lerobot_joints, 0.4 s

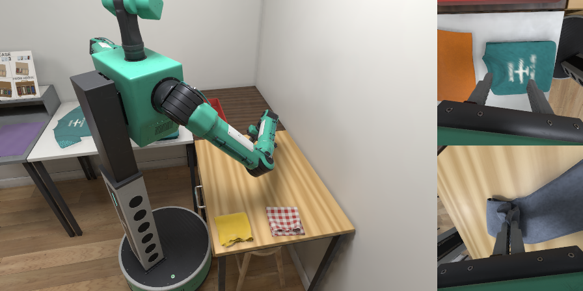R joints 37 27 -47 80 72 -99 -14, 536 -158 853, -38 32 -87, 68 -54 -49, 3. L joints 66 82 -85 136 74 -80 12, 364 359 1014, 0 1 -100, -68 -73 -1, 59. Torso joints 764. Base. Camera -341 -888 1739, 53 59 -62, 74 -67 -1
{"right_j1.pos": 36.8, "right_j2.pos": 27.5, "right_j3.pos": -46.9, "right_j4.pos": 80.4, "right_j5.pos": 72.2, "right_j6.pos": -98.6, "right_j7.pos": -14.5, "right_grip.pos": 3, "left_j1.pos": 66.1, "left_j2.pos": 82.3, "left_j3.pos": -84.9, "left_j4.pos": 136.4, "left_j5.pos": 73.5, "left_j6.pos": -80.0, "left_j7.pos": 12.4, "left_grip.pos": 53, "t1.pos": 763.6, "forward.pos": 0.0, "left.pos": 0.0, "turn_left.pos": 0.0}

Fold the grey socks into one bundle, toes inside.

{"right_j1.pos": 36.9, "right_j2.pos": 26.8, "right_j3.pos": -47.2, "right_j4.pos": 76.0, "right_j5.pos": 72.1, "right_j6.pos": -97.4, "right_j7.pos": -18.8, "right_grip.pos": 21, "left_j1.pos": 66.1, "left_j2.pos": 82.3, "left_j3.pos": -84.9, "left_j4.pos": 136.4, "left_j5.pos": 73.5, "left_j6.pos": -80.1, "left_j7.pos": 12.5, "left_grip.pos": 53, "t1.pos": 763.6, "forward.pos": -0.1, "left.pos": 0.0, "turn_left.pos": 0.0}
